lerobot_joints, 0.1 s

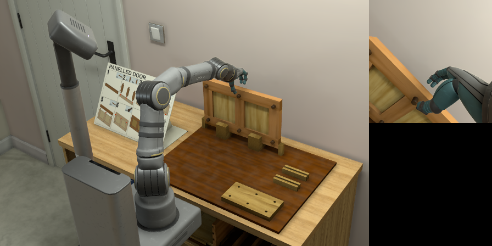R joints -38 21 -44 88 27 24 -15, 631 38 272, 29 -1 -96, 96 -1 29, 45, tips 13 10 104, 20 68 105, 6 68 105. Torso joints 573. Base. Camera -887 -927 1269, 65 53 -54, 60 -80 -6
{"j1.pos": -38.3, "j2.pos": 20.8, "j3.pos": -43.5, "j4.pos": 88.0, "j5.pos": 26.9, "j6.pos": 23.7, "j7.pos": -15.1, "grip.pos": 56, "thumb_x.pos": 12.9, "thumb_y.pos": 10.2, "thumb_z.pos": 104.3, "index_x.pos": 20.0, "index_y.pos": 67.9, "index_z.pos": 105.3, "middle_x.pos": 5.6, "middle_y.pos": 68.4, "middle_z.pos": 105.1, "t1.pos": 573.1, "forward.pos": 0.0, "left.pos": 0.0, "turn_left.pos": 0.0}

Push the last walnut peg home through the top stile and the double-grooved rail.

{"j1.pos": -54.4, "j2.pos": 8.2, "j3.pos": -54.9, "j4.pos": 97.2, "j5.pos": 9.0, "j6.pos": 24.3, "j7.pos": -2.8, "grip.pos": 56, "thumb_x.pos": 13.0, "thumb_y.pos": 10.3, "thumb_z.pos": 104.4, "index_x.pos": 20.0, "index_y.pos": 67.7, "index_z.pos": 105.3, "middle_x.pos": 5.6, "middle_y.pos": 68.5, "middle_z.pos": 105.1, "t1.pos": 573.1, "forward.pos": 0.0, "left.pos": 0.0, "turn_left.pos": 0.0}
